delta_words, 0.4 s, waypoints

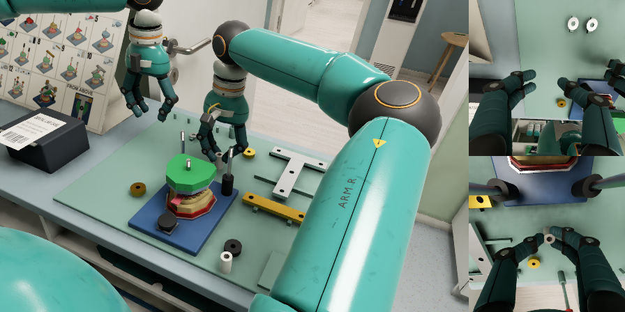R 7 414 559, -3 100 0, -91 -3 42, 7, tips 0 -11 145, 12 12 146, -12 13 146. L -145 354 615, -1 100 1, 91 1 -41, 34, tips 0 26 145, 12 -25 146, -12 -25 147. Base. Camera 467, 5 60 80, 100 -8 0

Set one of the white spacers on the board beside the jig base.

R right 1 down 4 near 1 tipaway 1 tipleft 1 close 7t500507497i500495498m500494498 L right 0 close 7t500496500i500502500m500503499 B500500500
